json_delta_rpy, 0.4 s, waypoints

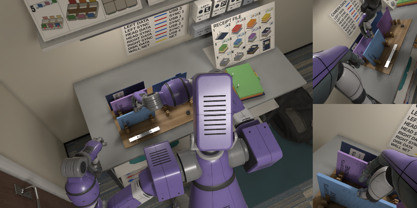R 478 205 189, -4 25 -97, 100 10 -1, 14, tips 15 33 125, 24 61 125, 6 61 125, -10 40 66. L 240 421 301, 0 0 -100, -86 51 0, 96, tips 15 12 123, 21 -106 124, 4 -106 125, -13 -107 122. Base. Camera -171 250 1432, 45 -10 -89, -29 -95 -4

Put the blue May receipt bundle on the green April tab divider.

{"right": {"position": {"x": -0.1, "y": 8.6, "z": -13.5}, "rotation": {"roll": 0.6, "pitch": -0.7, "yaw": 1.2}, "thumb": {"thumb_x": 0.1, "thumb_y": -0.1, "thumb_z": 0.0}, "index": {"index_x": 0.3, "index_y": 0.0, "index_z": -0.1}, "middle": {"middle_x": 0.0, "middle_y": 0.7, "middle_z": 0.0}, "ring": {"ring_x": 0.0, "ring_y": 0.0, "ring_z": -0.8}}, "left": {"position": {"x": 0.1, "y": -0.5, "z": 0.1}, "rotation": {"roll": -0.1, "pitch": 0.0, "yaw": 0.0}}, "base": {"forward": 0.1, "left": -0.2, "turn_left": 0.0}}
